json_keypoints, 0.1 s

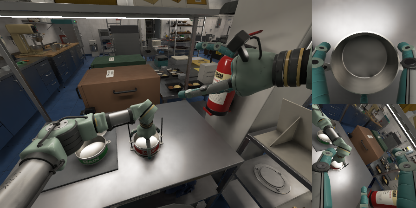R 398 -201 450, 82 44 -36, 55 -79 27, 142, tips 0 -82 147, 71 41 147, -71 41 147. L 547 -53 49, 18 2 -98, 52 -85 8, 142, tips 0 91 142, 78 -45 142, -79 -45 142. Base. Camera 113 -20 569, 82 -16 -55, -19 -98 0
{"right": {"points": [299.4, -254.2, 493.8, 353.4, -136.5, 428.9, 442.1, -265.2, 471.9], "thumb": [0.0, -81.8, 146.7], "index": [70.7, 40.8, 146.7], "middle": [-70.7, 40.8, 146.7]}, "left": {"points": [525.7, -54.4, 166.9, 589.7, -121.4, 55.6, 505.0, 16.1, 42.2], "thumb": [0.0, 90.7, 141.6], "index": [78.5, -45.1, 141.6], "middle": [-78.7, -45.3, 141.7]}, "base": [0.0, 0.0, 0.000]}

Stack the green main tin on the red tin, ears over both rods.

{"right": {"points": [299.4, -254.0, 493.7, 353.5, -136.4, 428.8, 442.2, -265.1, 472.0]}, "left": {"points": [525.2, -54.1, 192.4, 589.3, -121.1, 81.1, 504.5, 16.5, 67.7], "thumb": [0.0, 91.3, 142.0], "index": [78.5, -45.2, 141.5], "middle": [-78.5, -44.7, 141.4]}, "base": [0.1, -0.1, 0.000]}
